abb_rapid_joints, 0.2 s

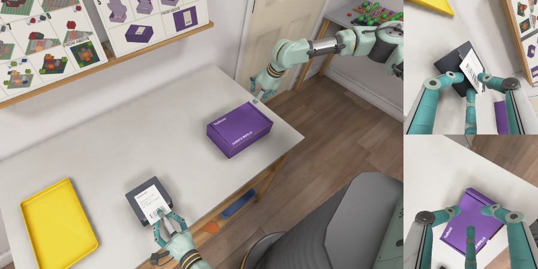R joints 103 41 -114 86 110 -79 -99, 615 -296 967, 25 -6 -97, -94 21 -26, 43, tips 0 -30 146, 26 15 146, -25 15 146. L joints 49 60 -94 108 -34 -54 -45, 569 290 871, 96 -20 -20, 20 -4 98, 29, tips 0 22 147, 20 -12 146, -20 -11 147. Torso joints 385. Base. Camera 338 382 1624, 38 -45 -80, -75 -67 2
T_ROB_R: MoveAbsJ [102.9,41.3,-114.3,85.9,110.0,-78.9,-99.4], vmax, fine, tool0;
T_ROB_R: g_MoveTo 43.5;
T_ROB_R: Set_thumb [0.0,-29.6,146.5];
T_ROB_R: Set_index [26.1,15.2,146.0];
T_ROB_R: Set_middle [-25.4,14.6,146.4];
T_ROB_L: MoveAbsJ [48.9,60.5,-94.0,107.9,-33.8,-54.3,-45.3], vmax, fine, tool0;
T_ROB_L: g_MoveTo 29.4;
T_ROB_L: Set_thumb [0.0,22.5,146.7];
T_ROB_L: Set_index [19.7,-11.7,146.4];
T_ROB_L: Set_middle [-19.8,-11.2,146.7];
Set_torso [385.2];
Set_base [0.0,0.0,0.0];

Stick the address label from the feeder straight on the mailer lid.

T_ROB_R: g_MoveTo 43.7;
T_ROB_R: Set_thumb [0.0,-29.0,146.0];
T_ROB_R: Set_index [25.7,14.8,145.6];
T_ROB_R: Set_middle [-25.7,14.7,146.4];
T_ROB_L: MoveAbsJ [49.1,60.4,-94.0,107.7,-33.5,-54.1,-45.5], vmax, fine, tool0;
T_ROB_L: g_MoveTo 29.6;
T_ROB_L: Set_thumb [0.0,21.7,145.9];
T_ROB_L: Set_index [19.6,-11.7,146.8];
T_ROB_L: Set_middle [-20.0,-11.1,146.8];
Set_base [-0.2,0.1,0.0];
